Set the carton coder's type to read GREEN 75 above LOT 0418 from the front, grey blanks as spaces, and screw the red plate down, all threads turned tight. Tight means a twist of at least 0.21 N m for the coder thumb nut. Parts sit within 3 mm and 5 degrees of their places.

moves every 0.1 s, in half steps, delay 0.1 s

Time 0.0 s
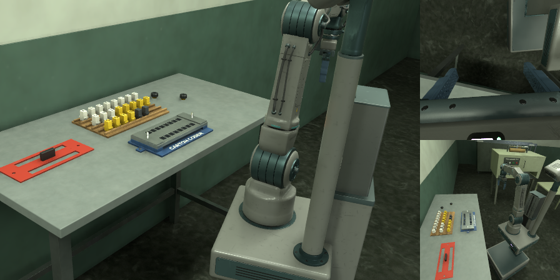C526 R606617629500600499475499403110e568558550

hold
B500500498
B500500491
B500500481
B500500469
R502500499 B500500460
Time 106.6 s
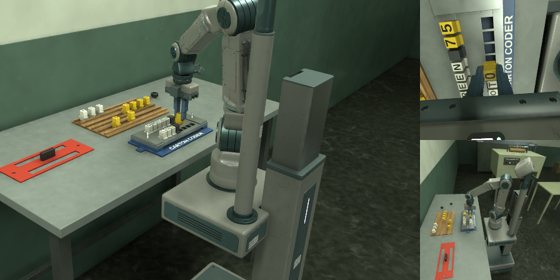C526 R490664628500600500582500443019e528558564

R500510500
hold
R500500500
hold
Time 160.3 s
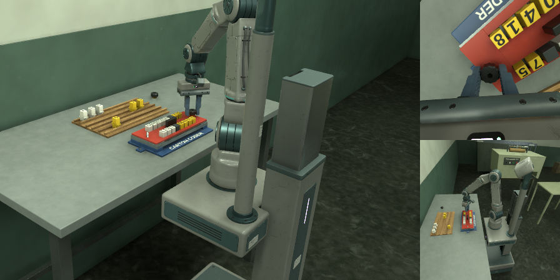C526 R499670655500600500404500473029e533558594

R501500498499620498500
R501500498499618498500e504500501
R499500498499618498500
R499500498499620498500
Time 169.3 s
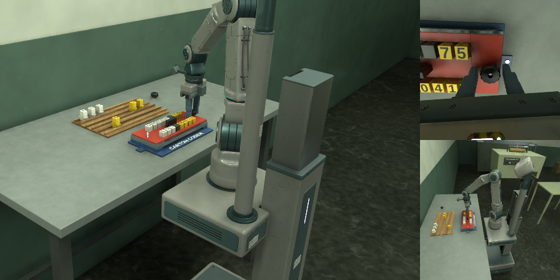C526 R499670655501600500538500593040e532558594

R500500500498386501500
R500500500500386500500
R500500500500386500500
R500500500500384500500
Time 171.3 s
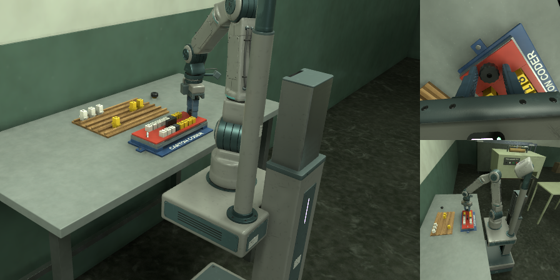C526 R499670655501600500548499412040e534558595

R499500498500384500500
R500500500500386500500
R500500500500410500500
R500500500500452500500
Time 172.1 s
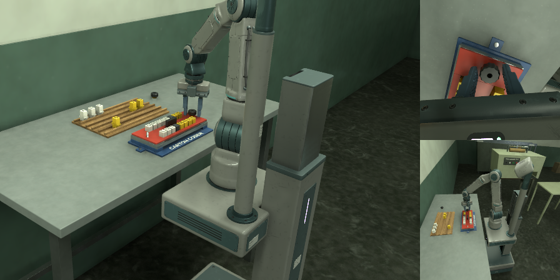C526 R499671655501600500599499485040e535558596

hold
hold
R500500500500526500500
R500500500500570500494
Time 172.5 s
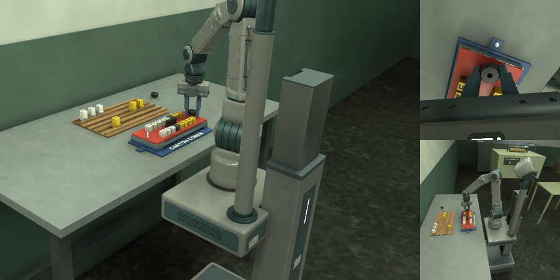C526 R499671655501600500599499484029e535558596

R500500500500606500500
R500500500500618500500
R502500499500620500500
R502500499500618500500
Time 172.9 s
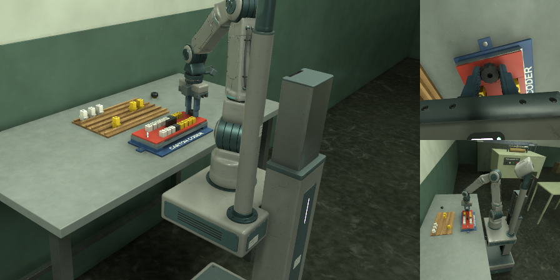C526 R499671655501600500564499423029e534558596

R502500499500618500500
R502500499500620500500
R502500499500620500500
R502500499500620500500
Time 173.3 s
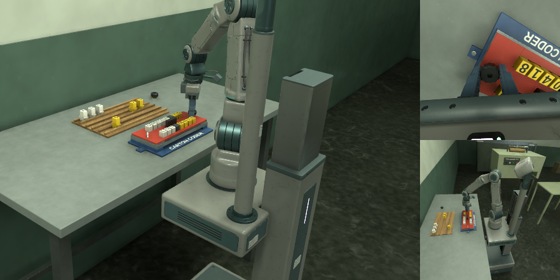C526 R499671655501600499486500401029e534558595

R501500498500620500500
R501500498499620498500
R501500498499618498500
R501500498499618498500
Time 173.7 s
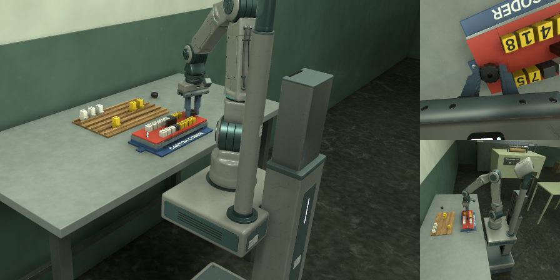C526 R499671655500600499417500444029e533558595

R501500498499620498500e504500499
R501500496499620498500
R501500496499620498500
R501500496499620498500
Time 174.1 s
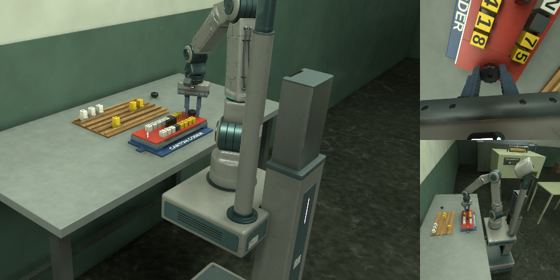C526 R499671655500600500403500524029e533558595

R499500496499620498500
R499500496499618498500
R499500496499618498500
R499500498499620498500
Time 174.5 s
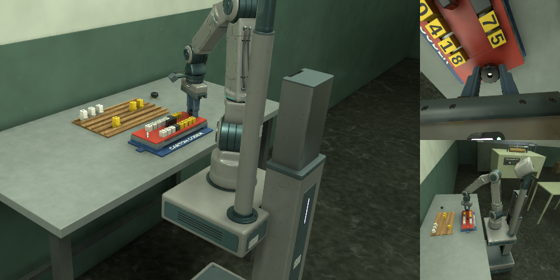C526 R499671655500600500453500588029e532558594

R499500498499620498500
R498500499500618500500
R498500499500594500500
R498500499500550500500
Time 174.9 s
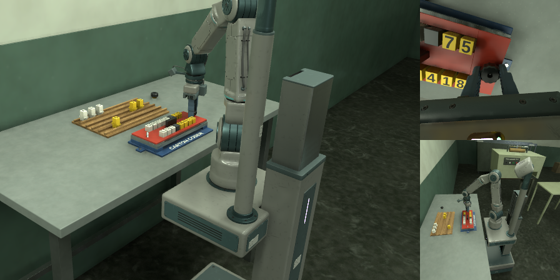C526 R499671655501600500533500594029e532558594

hold
hold
hold
R498500501500500500511
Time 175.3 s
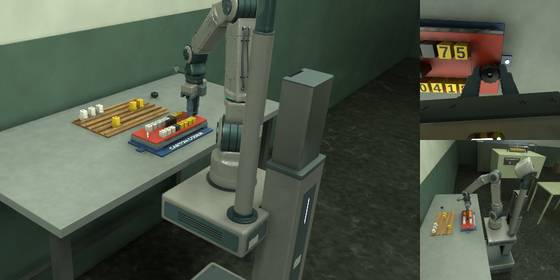C526 R499671655501600500545500589029e532558594

hold
hold
hold
R500500500500474500500
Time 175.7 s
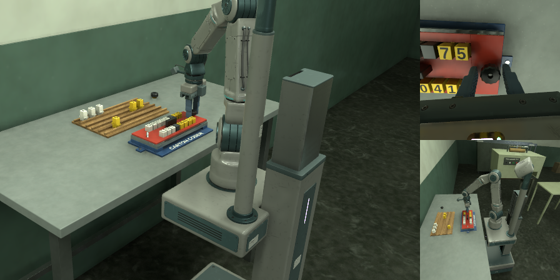C526 R499671655501600500545500589040e532558594

R500500500498430501500
R500500500498396501500
R500500500500382500500
R500500500500380500500e507500502
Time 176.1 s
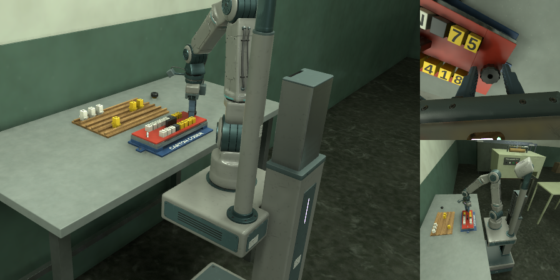C526 R499671655501600499496501600040e532558595

R500500500500380500500
R502500501500382500500
R499500498500380500500
R499500498500380500500
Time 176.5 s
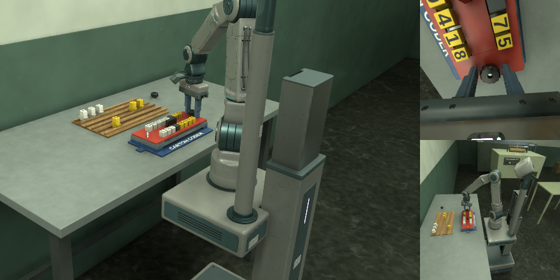C526 R499671655501600500423501564040e533558595

R500500500498380501500
R500500500498382501500
R500500500500382500500
R500500500500380500500
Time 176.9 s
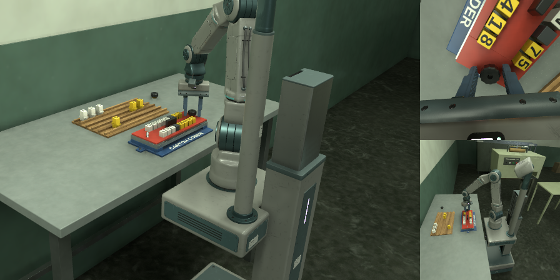C526 R499671655501600499401500485040e533558595

R500498500500380500500e507500504
R500500500500380500500
R502500499500382500500
R500500500500380500500
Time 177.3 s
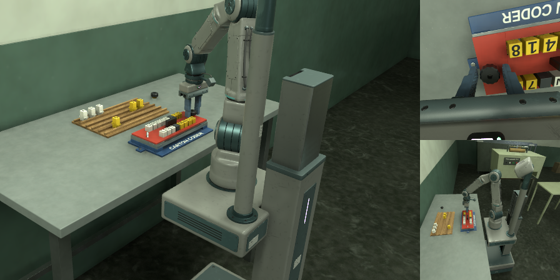C526 R499671655501600500445500416040e534558595

R500500500500382500500
R500500500500382500500
R500500500500380500500
R500500500500404500500
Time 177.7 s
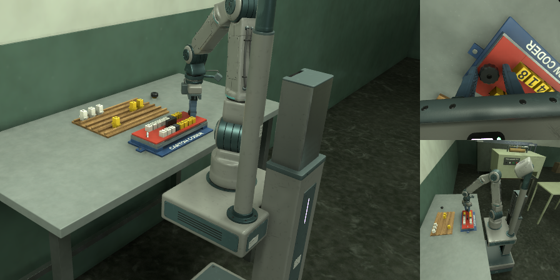C526 R499671655501600500525500403040e534558595

R500500500500450500500
hold
hold
R500500500500500500484
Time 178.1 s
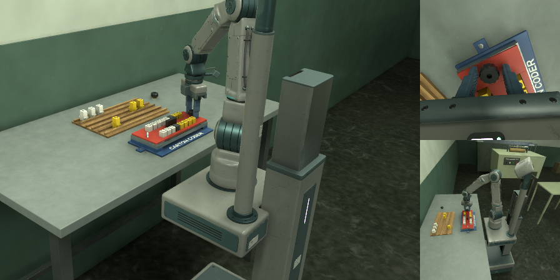C526 R499671655501600500555499417040e534558596

hold
hold
hold
R502500499500524500494
R502500499500564500500
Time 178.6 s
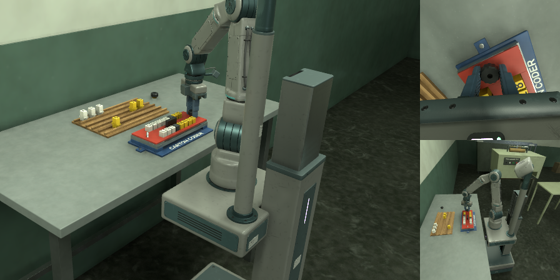C526 R499671655501600500555500417029e534558596

R502500499500596500500
R502500499500608500500
R501500498500610500500
R501500498500608500500
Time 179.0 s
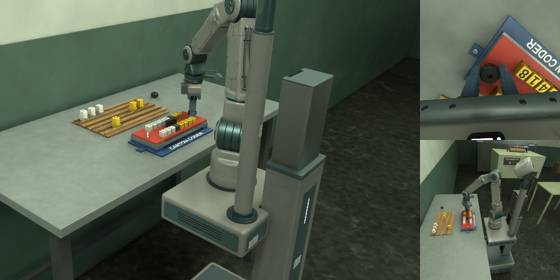C526 R499671655501600500503500400029e534558595

R501500498500608500500
R501500498500610500500
R501500498500610500500
R501500498500610500500
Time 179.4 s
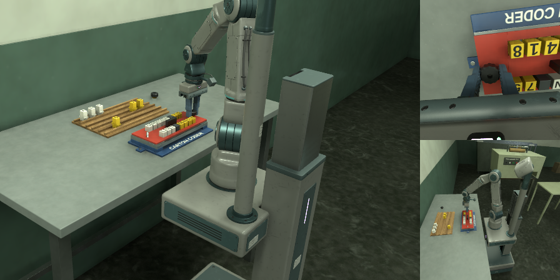C526 R499671655501600500434500425029e533558595

R501500498500610500500e505500503
R501500498500610500500
R501500498500610500500
R501500498499610498500
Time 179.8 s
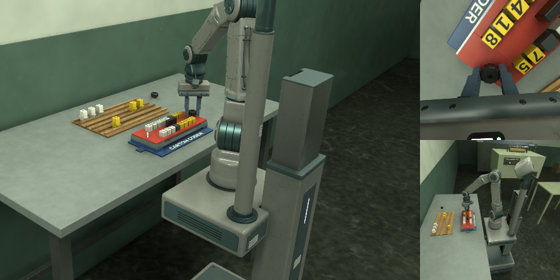C526 R499671655500600500400500492029e533558595

R501500498499610498500
R499500498499610498500
R499500498499610498500
R499500498499608498500
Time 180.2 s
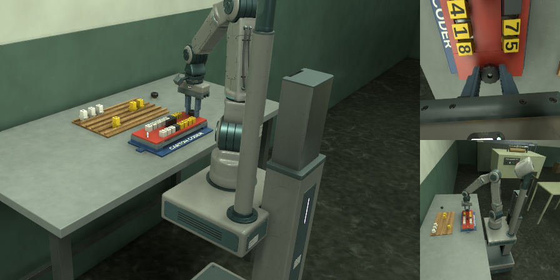C526 R499671655500600500422500563029e533558595

R499500498499608498500
R499500498499608498500
R499500498500606500500
R499500498500598500500
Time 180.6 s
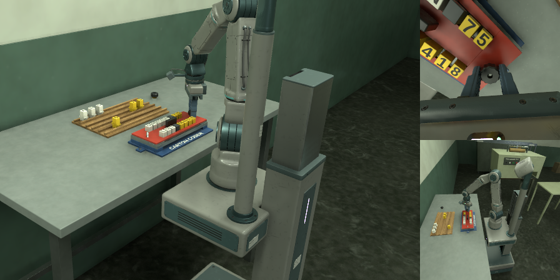C526 R499671655501600500486500599029e532558595

R499500498500582500500
R499500498500560500500
R499500498500538500500
hold
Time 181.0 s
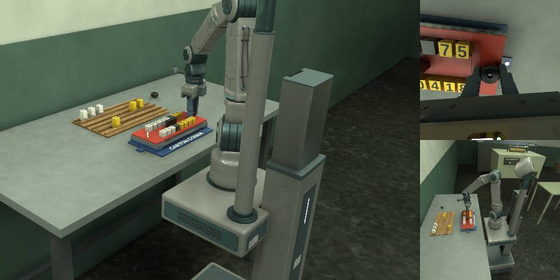C526 R499671655501600500543500590029e532558594

hold
hold
R499500498500502500515
hold
